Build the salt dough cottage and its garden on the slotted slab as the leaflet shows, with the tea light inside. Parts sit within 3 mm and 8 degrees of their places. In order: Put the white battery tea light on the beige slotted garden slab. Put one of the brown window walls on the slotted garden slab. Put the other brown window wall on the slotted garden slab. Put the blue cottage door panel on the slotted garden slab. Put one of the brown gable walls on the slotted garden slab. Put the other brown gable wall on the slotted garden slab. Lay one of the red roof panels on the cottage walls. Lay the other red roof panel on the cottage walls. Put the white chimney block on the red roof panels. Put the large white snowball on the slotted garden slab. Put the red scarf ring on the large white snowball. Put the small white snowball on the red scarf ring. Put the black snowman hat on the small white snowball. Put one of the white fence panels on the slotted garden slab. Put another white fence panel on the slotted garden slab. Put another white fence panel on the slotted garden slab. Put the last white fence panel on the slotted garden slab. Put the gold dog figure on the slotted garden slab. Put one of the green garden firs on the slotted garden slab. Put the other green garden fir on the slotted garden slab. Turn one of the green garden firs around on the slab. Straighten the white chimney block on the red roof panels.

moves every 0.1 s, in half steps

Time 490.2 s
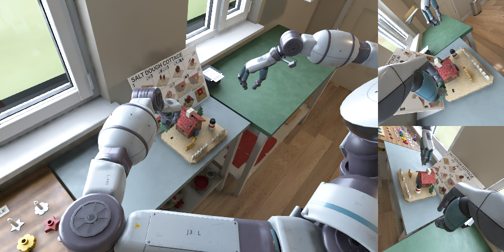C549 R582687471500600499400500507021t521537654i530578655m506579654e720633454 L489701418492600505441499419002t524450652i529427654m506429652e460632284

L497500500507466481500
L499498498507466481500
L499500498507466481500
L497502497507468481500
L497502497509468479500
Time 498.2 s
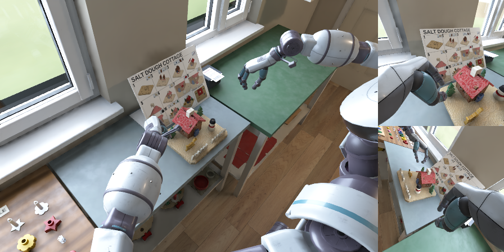C549 R582687471500600499400500507021t521537654i530578655m506579654e720634454 L485708411537586536557510419020t521462653i529422654m506422654e464655254

L497458422484526524500e503438448
L497458422484528524500e506444448
L497458422484528524500
L500458422482526525500
L500458422482526525500
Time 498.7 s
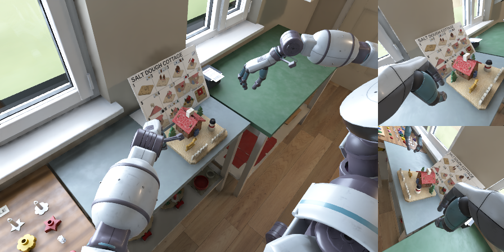C549 R582687471500600499400500507021t521537654i530578655m506579654e720634454 L484697390523596517535509407020t521462653i529422654m506422654e466642240

L498458420484526524500
L498460420482526523500
L499462425482526523500
L501472442487520519500
L501482460490514513500
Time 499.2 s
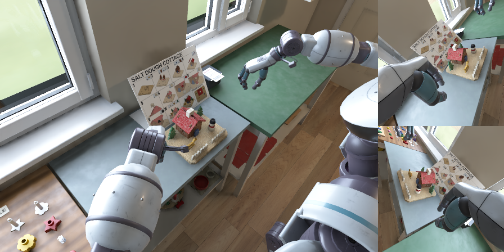C549 R582687470500600499400500507021t521537654i530578655m506579654e720634454 L483688370504600502513502401020t521462653i529422654m506422654e470635228

L499490480
hold
hold
hold
hold
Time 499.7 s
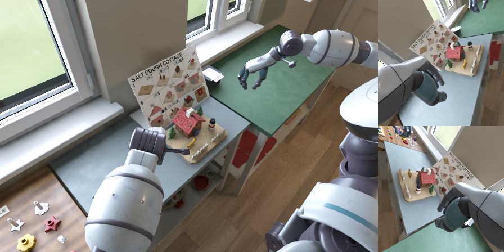C549 R582687471500600499400500507021t521537654i530578655m506579654e720634454 L483687367502600500510499401020t521462653i529422654m506422654e471635227

hold
Lt500506501i500492502m500504498
Lt500521503i498476504m501517483
Lt500538501i495462501m502522462
Lt500543497i493462497m502519449
Lt500532496i494472495m502507458
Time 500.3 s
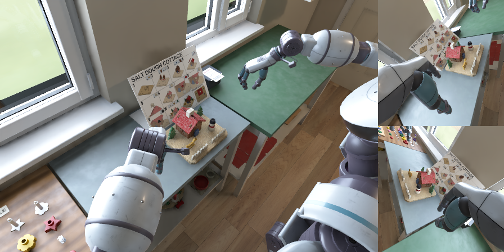C549 R582687471500600499400500507021t521537654i530578655m506579654e720634454 L483687368502600500510499401069t521502654i524380656m508446608e471635227

Lm501500478
Lm500499491
hold
hold
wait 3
L505500509501504504500t500492502i500509502
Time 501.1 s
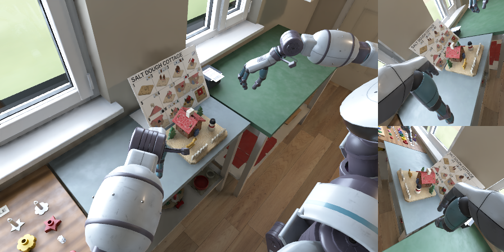C549 R582687471500600499400500507021t521537654i530578655m506579654e720634454 L483687368502600500510499401085t521513652i522371653m508445593e471635227

L510500518503506510500t500489502i500513502
L516502534507510520500t500486501i500514501e488496526
L522502544509512529500t500489500i500512500
L527502553511514532500t500491500i500510500
L527504553511514532500t500492500i500510497
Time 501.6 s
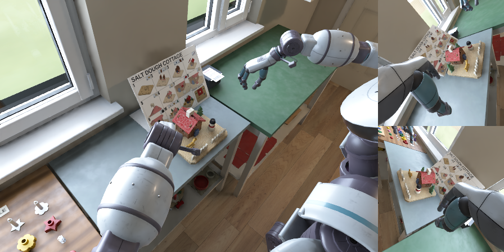C549 R582687471500600499400500507021t521537654i530578655m506579654e720633454 L486687377483598506501506400058t521497654i522390655m508445593e468635235

L527504553513516534500t500491499i500511491
L527502553513516534500t500491495i501510486
L525502552513514534500t501491490i503509484e484512553
L525504552511514532500t502491485i501503492e484510553
L525506552511516532500t502493486i501504494
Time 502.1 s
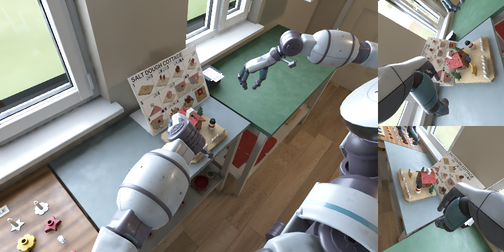C549 R582687471500600499400500507021t521537654i530578655m506579654e720633454 L491687391457588520484515402035t523482644i524407637m508445593e463638249

L527506553513516534500t501495490
L525506552513516534500t500497496i500500499
L524506553513514534500t500495499i500504499m500500499
L523506552513514534500t500500499i500501500m500501500
L524506553511514532500t500500499e495524556
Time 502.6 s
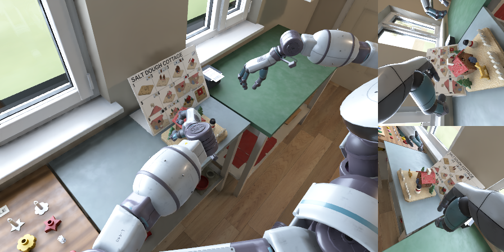C549 R582687471500600499400500507021t521537654i530578655m506579654e720634454 L497688406438569536466517407026t524475635i525410635m508445592e461646264

L523506552511516532500t501494497i501505498m500500498
L523506552513516534500t501499499i500499500m500500501
L523510552513516534500m500500501
L521508553513514534500e503530550
L521508553513514534500
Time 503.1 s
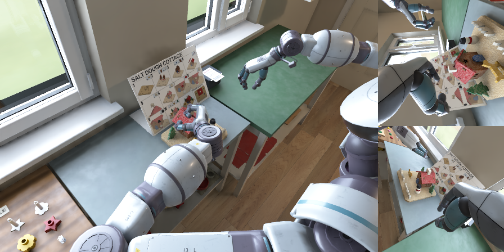C549 R582687471500600499400500507021t521537654i530578655m506579654e720634454 L502689419427547550451515414025t525474633i525410635m508446593e461653278

L521506553513516534500
L521508553511516532500
L520508551511516532500e508522540
L520508551511516532500e508520540
L518510550511514532500e508522538
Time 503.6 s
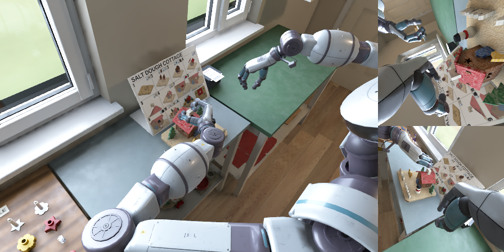C549 R582687471500600499400500507021t521537654i530578655m506579654e720633454 L507689433425519563437507423026t525474633i525409635m508446593e463659289

L516522541509512526500
L511528532507510520500
L506530516
L501528504501502504500
L499516498
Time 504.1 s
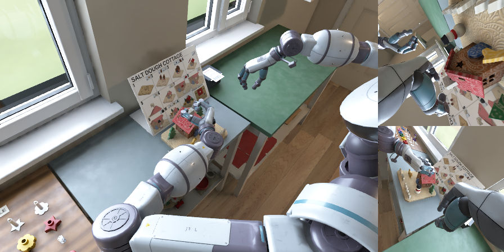C549 R582687471500600499400500507021t521537654i530578655m506579654e720633454 L511695442429502570430499429026t525474633i525409635m508446593e465666294

hold
hold
hold
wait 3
L500506500
L500514500
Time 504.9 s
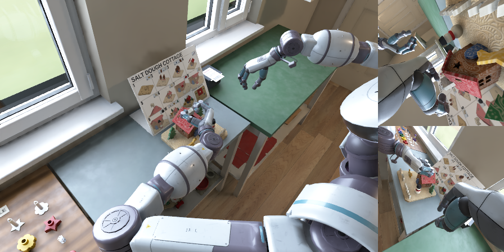C549 R582687471500600499400500507021t521537654i530578655m506579654e720633454 L510696441429502570430499429026t525474633i525409635m508446593e466667293

L500522497e503512497
L499526496503500500500e505514496
L499526496e505516496
L499520498
L500510500
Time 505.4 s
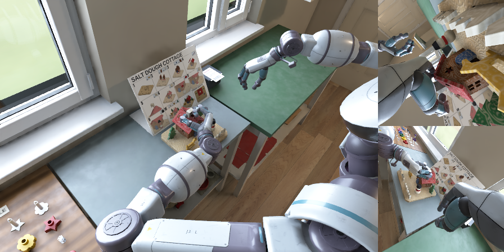C549 R582687471500600499400500507021t521537654i530578655m506579654e720634454 L510702441429501570430500429026t525474633i525409635m508446593e467671293

hold
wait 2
Lt499496500i500503500
Lt499495500i500505500
hold
Lt500497500i500505500
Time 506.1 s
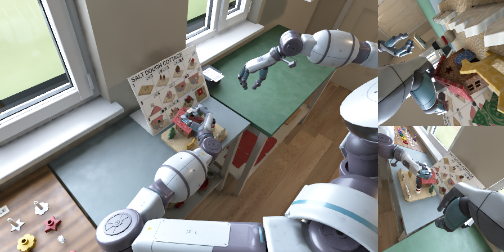C549 R582687471500600499400500507021t521537654i530578655m506579654e720634454 L510702441429501570430500429020t524470633i525413635m508446593e467671293

Li500505500
Lt500498500i500505500
Lt500498500i500502500
Lt500497500i500499500
Lt500501499i500502499
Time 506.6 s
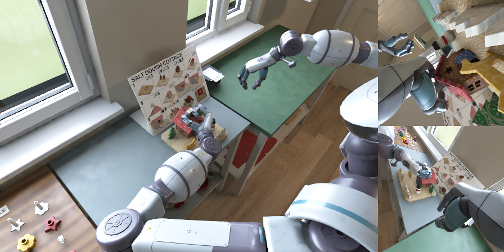C549 R582687471500600499400500507021t521537654i530578655m506579654e720634454 L510702441429501570430500429016t524468633i526417635m508446593e467671293

Lt501499499i501504499m500500498
Lt501497499i501507498m501501496
Lt501496499
Lt500495499i501506498m500500496
Lt500494498i501506498m500500496
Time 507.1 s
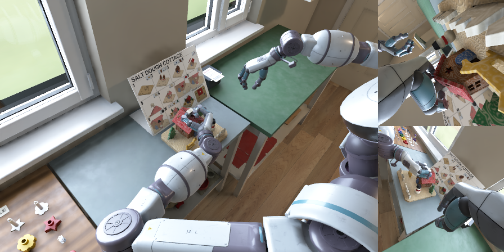C549 R582687471500600499400500507021t521537654i530578655m506579654e720634454 L510702441428501570430500428014t524467633i526419635m509447589e467671293

Lm500500496
Lm500500496
Lm500500496
hold
L498498501m500500496
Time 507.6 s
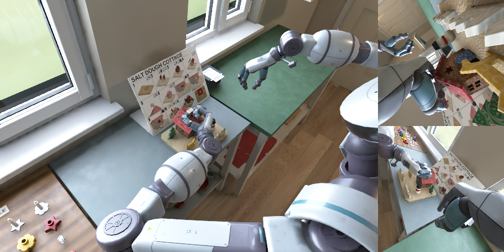C549 R582687471500600499400500507021t521537654i530578655m506579654e720634454 L510702441429501570430500429013t524466633i526419635m509446583e467671293

hold
L497498503
Lm500498499
L498502501
L500504500
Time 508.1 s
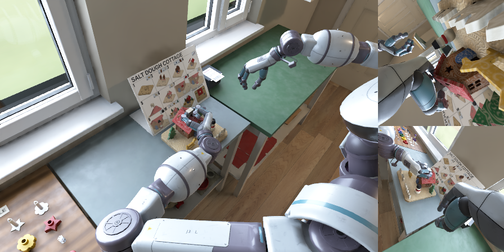C549 R582687471500600499400500507021t521537654i530578655m506579654e720634454 L510702441428501570430500428014t524466633i526419635m509445579e467671293

hold
hold
Lt500498499i500504499
Lt501500500i500501500
Lt500501500i500499500
hold
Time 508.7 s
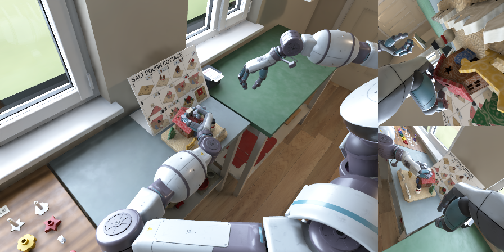C549 R582687471500600499400500507021t521537654i530578655m506579654e720634454 L510702441429501570430500429016t524467633i526417636m509444579e467671293

Lt500501500i500499500
Lt500502500
Lt500506500i499495499m500500501
Lt500509500i499491499m500501506
Lt500506500i499493499m500500507
Lt500502500m500500507
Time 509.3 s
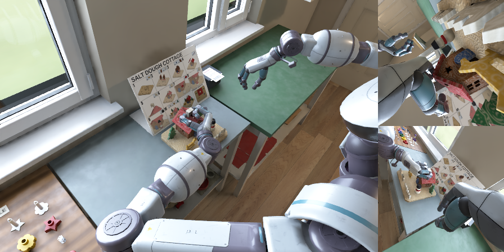C549 R582687471500600499400500507021t521537654i530578655m506579654e720634454 L510702441429501570430500429026t524475633i525410635m509445583e467671293

Lm500500507
Lm500501506
hold
Lm500500502
hold
Lm500500501
hold
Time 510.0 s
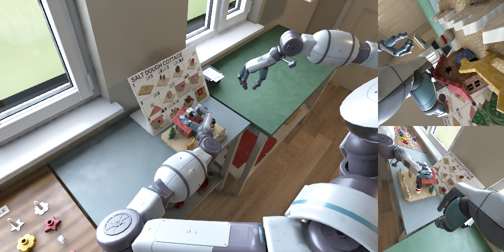C549 R582687471500600499400500507021t521537654i530578655m506579654e720634454 L510702441429501570430500429027t524475633i525409635m509446593e467671293

L500496500
L500486500
L499472498
L497460497499498496500
L494454484498496488500e488466489
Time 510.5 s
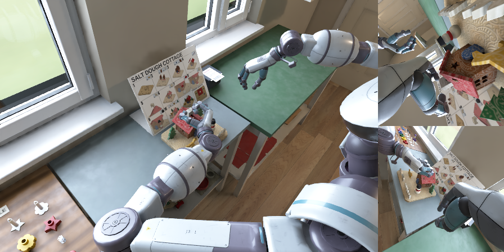C549 R582687471500600499400500507021t521537654i530578655m506579654e720634454 L509696441428503569431501428027t524475633i525409635m509446593e466668292

L492452465495492478500
L486458452491488471500
L483464446490486467500
L483472446489484465500
L483476446489484465500e491462461
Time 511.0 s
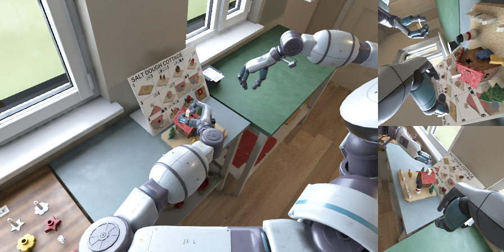C549 R582687470500600499400500507021t521537654i530578655m506579654e720634454 L506688429425525561440511421027t524475633i525409635m509446593e463659283

L481484446487484466500e492460460
L479488447487484466500e494464458
L478490446487484466500e495468454
L478494446489484465500e496468449
L476494447489484465500
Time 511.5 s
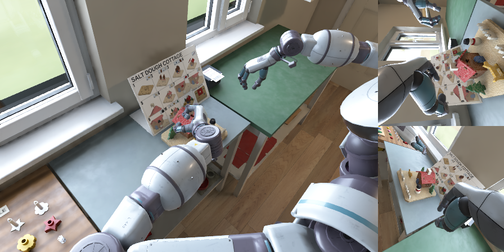C549 R582687471500600499400500507021t521537654i530578655m506579654e720633454 L500686413431556545458519411027t524475633i525409635m509446593e461650271

L478498446486486465500
L476498447486486465500
L476498447487484466500
L475500445487484466500
L473498447487484466500
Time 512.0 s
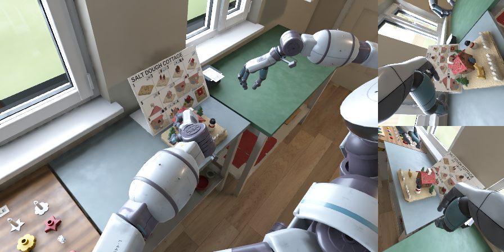C549 R582687471500600499400500507021t521537654i530578655m506579654e720633454 L495687399445577531474519405027t524475633i525409635m509446593e462644257

L473498447487486466500e511470441
L473500447487486466500e512468443
L473498447486484465500
L473500447486484465500
L472498445487484466500
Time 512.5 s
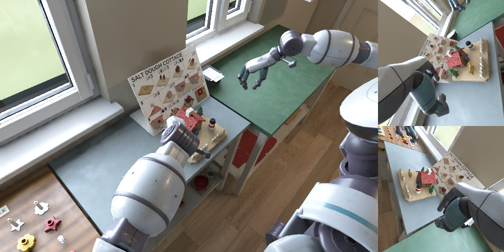C549 R582687471500600499400500507021t521537654i530578655m506579654e720634454 L490687384468594515492513401027t524475633i525409635m509446593e465637242

L472498445489486465500
L472496445489486465500
L473496447487486466500
L477496454488486471500
L482496466490490479500
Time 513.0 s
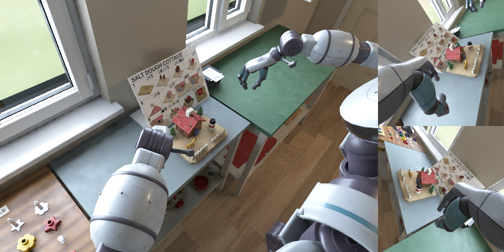C549 R582687470500600499400500507021t521537654i530578655m506579654e720634454 L484687369498600502509502400027t524475633i525409635m509446593e470635229

L489498481494494487500
hold
hold
hold
hold
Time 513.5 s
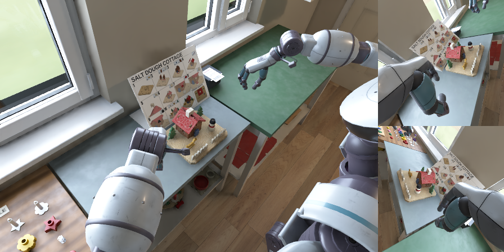C549 R582687471500600499400500507021t521537654i530578655m506579654e720634454 L483687368502600500510500401027t524475633i525409635m509446593e471635227

hold
hold
hold
hold
hold
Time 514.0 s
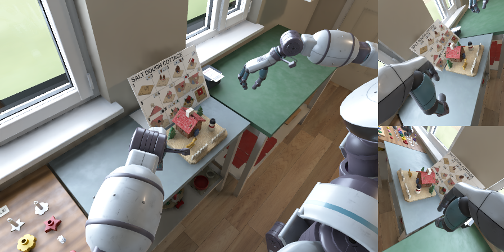C549 R582687471500600499400500507021t521537654i530578655m506579654e720634454 L483687368501600500510500401027t524475633i525409635m509446593e471635227

hold
hold
hold
hold
hold
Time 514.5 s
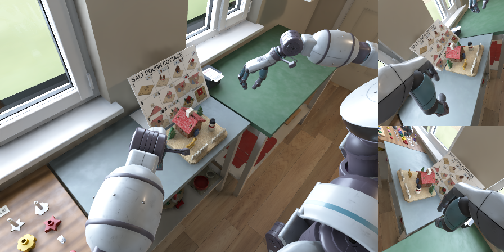C549 R582687471500600499400500507021t521537654i530578655m506579654e720634454 L483687368501600500510500401027t524475633i525409635m509446593e471635227

done
